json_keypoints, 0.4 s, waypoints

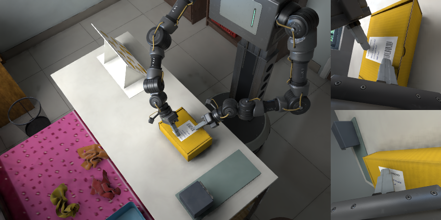R 594 51 90, 9 70 -71, -9 -71 -70, 0. L 497 98 91, 63 -43 -65, -69 9 -72, 0. Base. Camera 1098 642 1522, -33 -43 -84, -72 69 -7
{"right": {"points": [583.9, -32.6, 175.6, 595.3, 57.9, 97.0, 593.5, 43.8, 83.0]}, "left": {"points": [421.5, 149.5, 168.5, 490.1, 98.7, 83.5, 503.8, 97.0, 98.0]}, "base": [0.0, 0.0, 0.000]}

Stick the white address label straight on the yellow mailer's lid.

{"right": {"points": [585.9, -66.1, 216.2, 598.8, 38.2, 150.9, 593.4, -4.6, 109.1]}, "left": {"points": [426.1, 177.5, 214.2, 481.1, 129.0, 114.6, 522.2, 123.6, 158.0]}}
